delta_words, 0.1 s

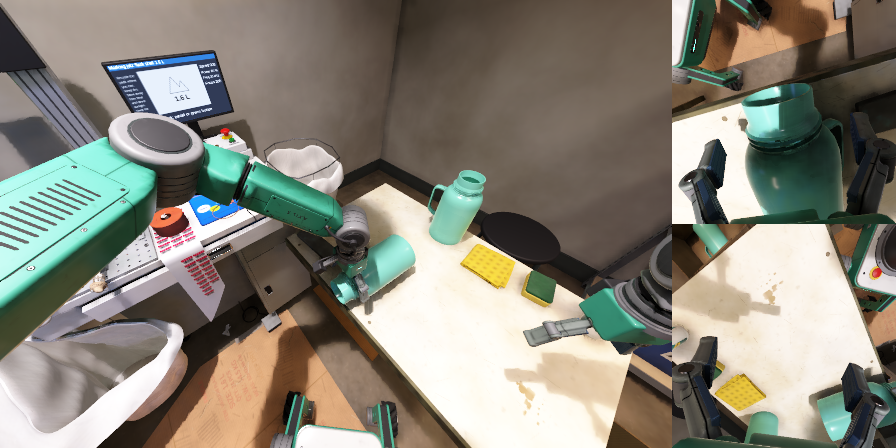R 387 409 122, 0 100 0, -100 0 9, 116. L 28 560 330, 0 100 0, -58 0 82, 116. Base. Head 5 45. Camera 641, -1 71 71, 100 1 0

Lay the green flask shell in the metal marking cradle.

R right 0 tipaway 0 L down 24 tipaway 0 B500500500
